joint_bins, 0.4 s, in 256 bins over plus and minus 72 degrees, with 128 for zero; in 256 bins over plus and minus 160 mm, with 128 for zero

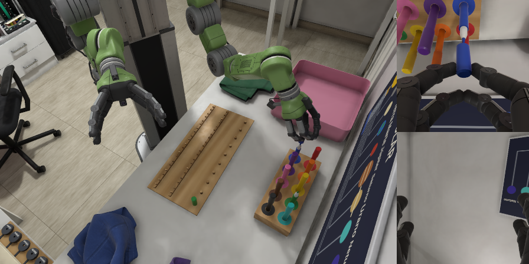R joints -9 -32 58 122 140 85 68, 535 -192 1185, 97 -11 -21, 9 99 -10, 126, tips 18 -74 147, 18 74 147, -18 74 147, -18 -74 147. L joints 3 8 31 89 129 115 69, 634 285 955, 53 25 -81, -42 91 0, 11, tips 18 14 146, 18 -13 146, -18 -4 143, -18 7 143. Torso joints 688. Base. Camera 942 -183 1634, -57 21 -80, 43 90 -7

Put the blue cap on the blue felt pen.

128 128 128 128 128 128 128 255 128 128 128 128 128 128 128 128 128 128 128 128 126 130 127 124 124 129 127 0 128 128 128 128 128 128 128 128 128 128 128 128 128 128 128 128
